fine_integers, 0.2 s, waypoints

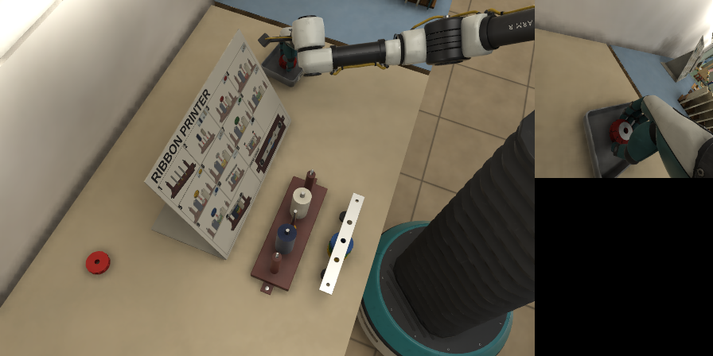R 360 -673 30, -1 0 -100, -23 -97 0, 42, tips 15 18 124, 21 75 126, 3 75 126, -12 69 122, -28 71 109. Base. Camera 809 115 977, -23 -42 -88, -92 40 5
36027,-67322,3028,-31181,3560,98,4175,1518,1827,12428,2095,7458,12551,334,7546,12573,-1229,6867,12190,-2782,7092,10931,0,0,0

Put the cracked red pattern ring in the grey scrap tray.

36041,-67258,1852,-31208,3573,40,2761,1735,4456,11805,2024,5803,12199,447,6487,12325,-1232,6861,12193,-2775,7078,10930,-14,-39,3
